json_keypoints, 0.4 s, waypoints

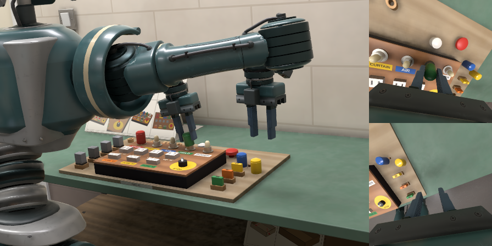R 384 -350 162, -1 -1 -100, -17 -99 1, 40. L 497 -55 92, 2 -19 -98, 9 -98 19, 28. Base. Camera -731 -902 530, 79 55 -26, 55 -83 -9
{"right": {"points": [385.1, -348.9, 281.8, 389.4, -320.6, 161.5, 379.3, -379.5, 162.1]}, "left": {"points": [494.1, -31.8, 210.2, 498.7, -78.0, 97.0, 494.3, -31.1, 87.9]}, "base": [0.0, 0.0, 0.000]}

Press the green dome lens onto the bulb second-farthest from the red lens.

{"right": {"points": [385.2, -349.1, 281.7, 389.4, -320.7, 161.4, 379.4, -379.6, 162.0]}, "left": {"points": [495.6, -50.0, 207.9, 498.6, -78.4, 89.6, 494.9, -38.6, 86.7]}, "base": [-0.2, -0.2, 0.000]}
